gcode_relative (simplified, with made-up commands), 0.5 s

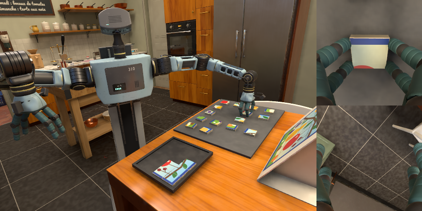R 451 -361 261, 0 0 -100, 43 91 0, 112, tips 19 -66 131, 19 66 131, -19 66 131, -19 -66 131. L 297 669 29, 0 0 -100, 41 -91 0, 45, tips 19 31 131, 19 -30 131, -19 -30 131, -19 31 131. Base. Camera 1089 -172 526, -88 31 -36, 36 93 -9

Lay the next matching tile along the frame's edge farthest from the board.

T1 G91 G1 X0.1 Y0.3 Z0.1
T2 G91 G1 X5.7 Y-18.7 Z38.7 A0.0 B0.0 C-2.5 S29.9
